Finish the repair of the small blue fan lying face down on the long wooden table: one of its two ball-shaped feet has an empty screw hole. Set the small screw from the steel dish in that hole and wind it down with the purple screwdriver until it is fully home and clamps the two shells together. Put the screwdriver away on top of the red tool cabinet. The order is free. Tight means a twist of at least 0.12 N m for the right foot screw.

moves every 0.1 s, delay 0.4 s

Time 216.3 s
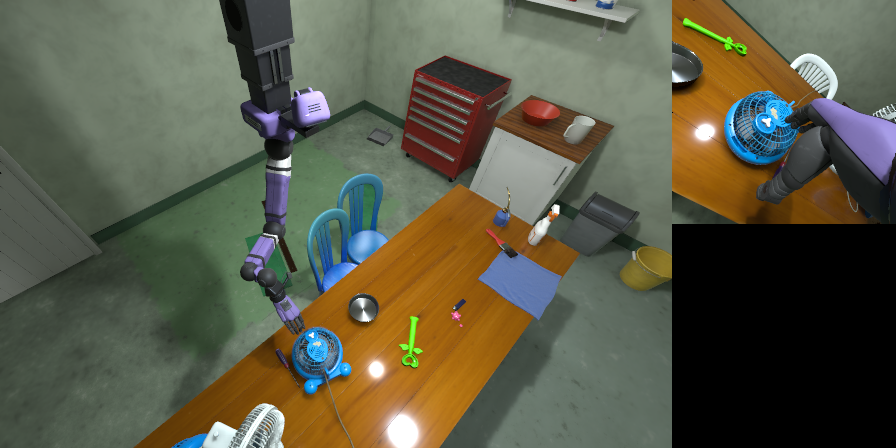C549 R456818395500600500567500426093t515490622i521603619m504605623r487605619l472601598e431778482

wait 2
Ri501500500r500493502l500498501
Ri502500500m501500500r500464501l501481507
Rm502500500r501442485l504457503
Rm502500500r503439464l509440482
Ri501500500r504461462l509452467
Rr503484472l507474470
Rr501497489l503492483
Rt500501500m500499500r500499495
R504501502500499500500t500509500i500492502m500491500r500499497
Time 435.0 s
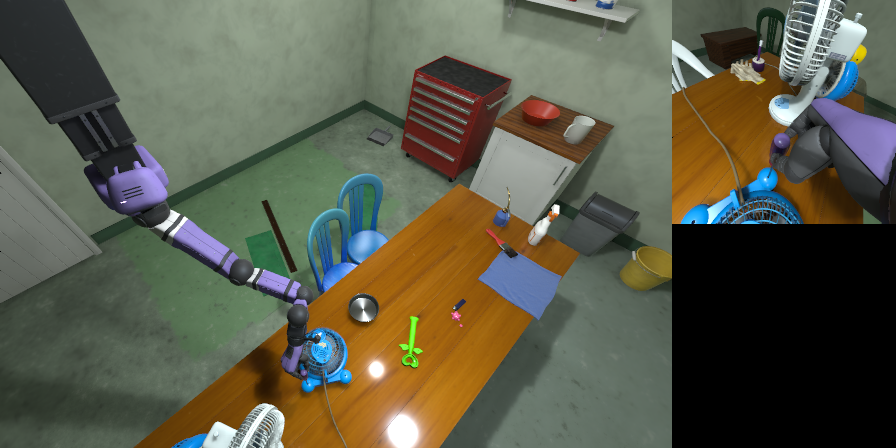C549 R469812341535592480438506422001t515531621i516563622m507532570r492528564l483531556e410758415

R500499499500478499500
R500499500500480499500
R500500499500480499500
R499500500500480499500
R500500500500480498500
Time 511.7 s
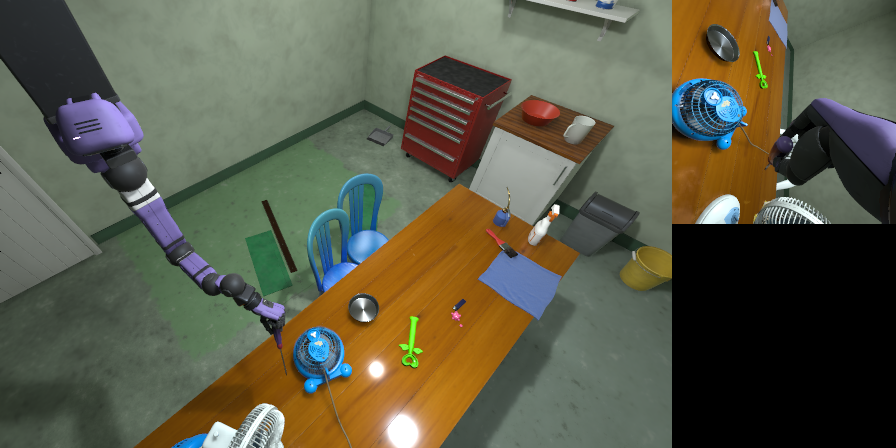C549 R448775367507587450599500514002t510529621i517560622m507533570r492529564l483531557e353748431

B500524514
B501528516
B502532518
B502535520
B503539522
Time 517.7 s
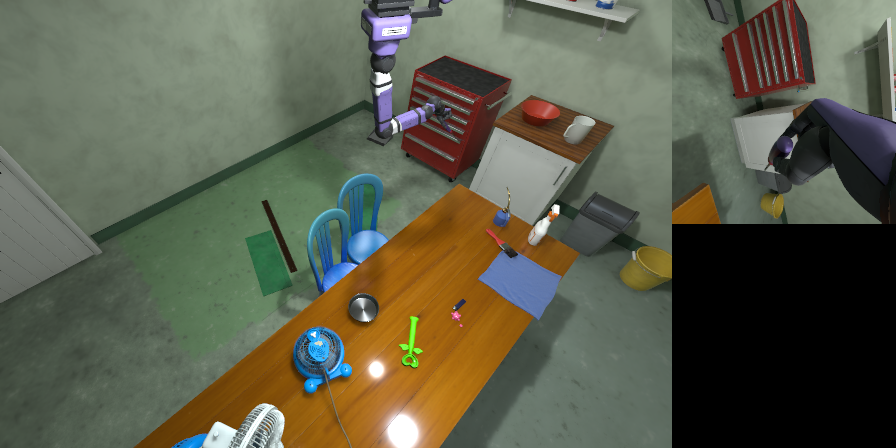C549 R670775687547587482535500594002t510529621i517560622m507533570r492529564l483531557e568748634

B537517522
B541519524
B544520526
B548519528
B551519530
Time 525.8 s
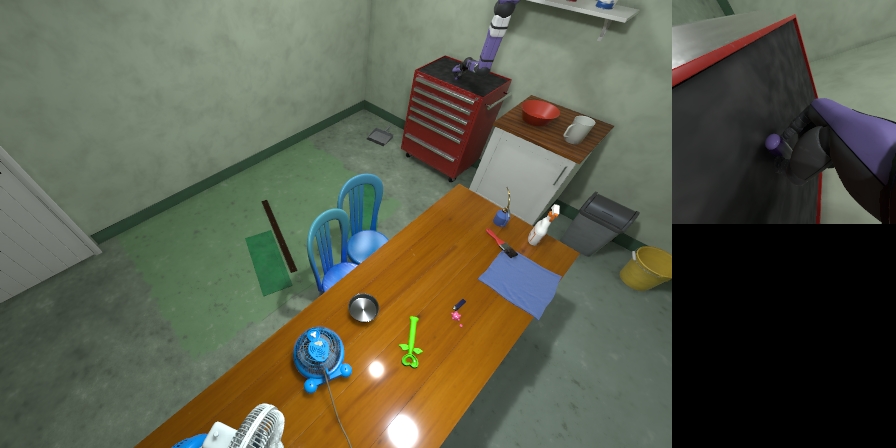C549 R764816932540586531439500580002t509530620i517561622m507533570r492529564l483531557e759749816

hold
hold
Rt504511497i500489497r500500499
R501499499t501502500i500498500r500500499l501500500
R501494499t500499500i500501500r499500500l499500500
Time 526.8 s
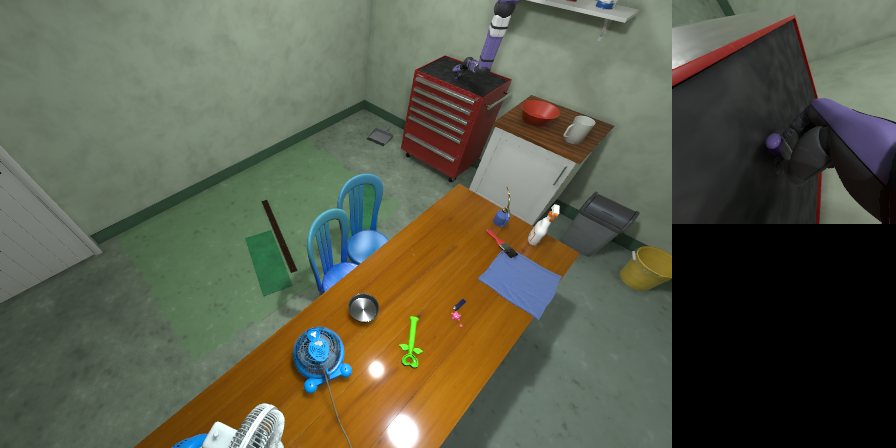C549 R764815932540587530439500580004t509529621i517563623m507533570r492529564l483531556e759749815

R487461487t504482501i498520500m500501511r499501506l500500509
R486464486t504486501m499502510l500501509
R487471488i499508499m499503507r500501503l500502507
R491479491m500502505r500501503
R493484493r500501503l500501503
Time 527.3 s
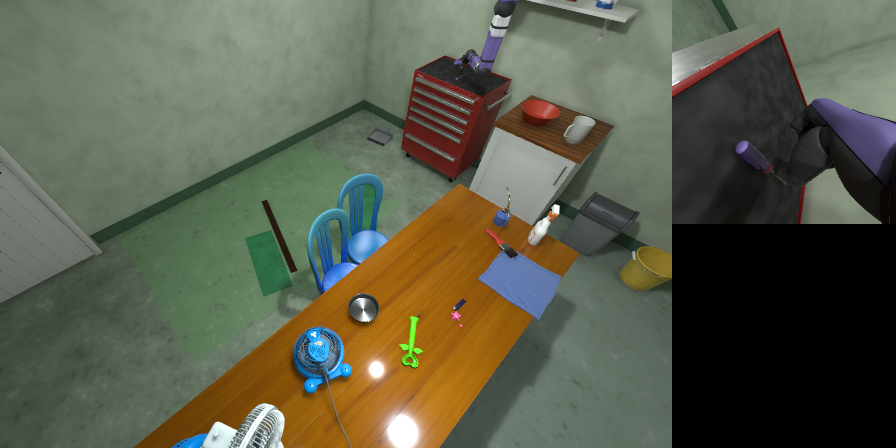C549 R762799930539587530439500580012t510524621i517569623m507533574r492529567l483531559e759749811

R495488494m500501502r500501503l500501502
R497493497l500501502
Rr500500502
hold
Rl501500501
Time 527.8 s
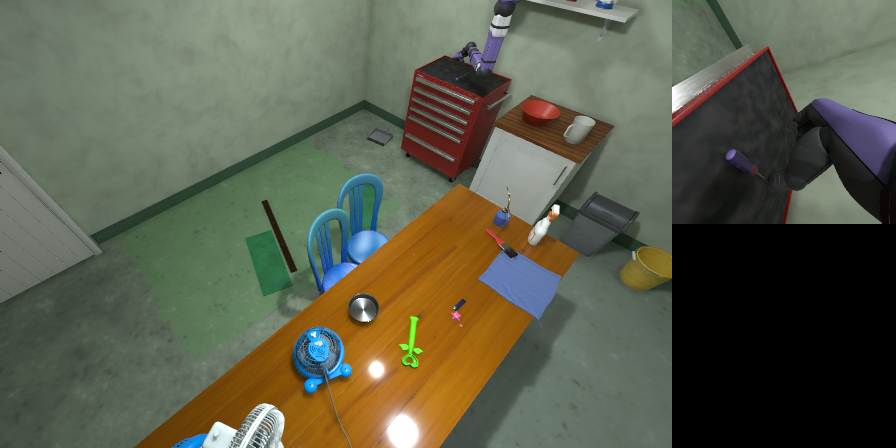C549 R756785924539587530439500580035t514510622i515585623m507536586r492531575l482532568e759748805

hold
hold
hold
hold
hold
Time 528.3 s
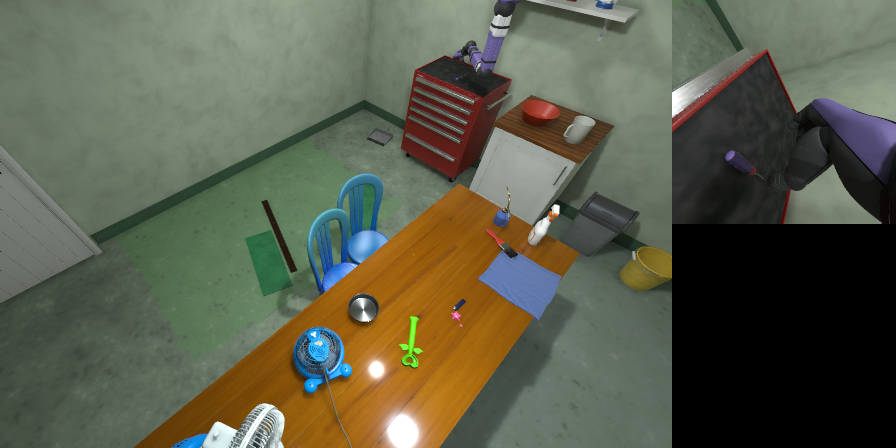C549 R755783923539587530439500580036t515510622i515585622m506536587r492531578l482532570e759748805

hold
hold
hold
hold
hold
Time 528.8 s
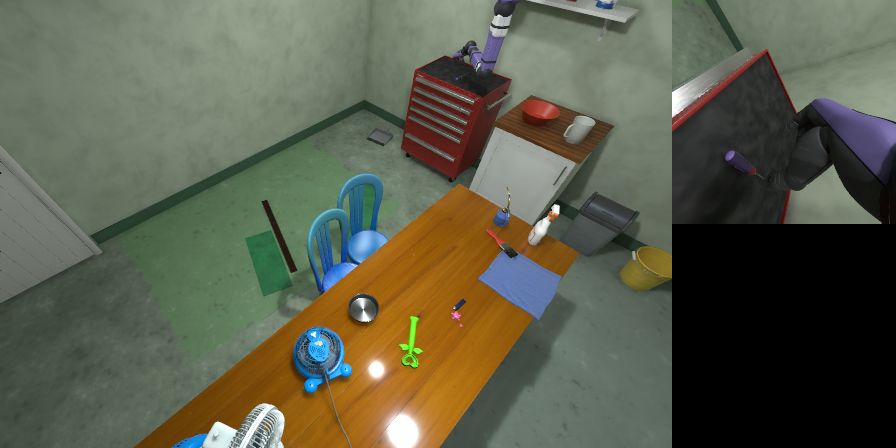C549 R755784923539587530439500580036t515510622i515585622m506536587r492531578l482532570e759748805

done
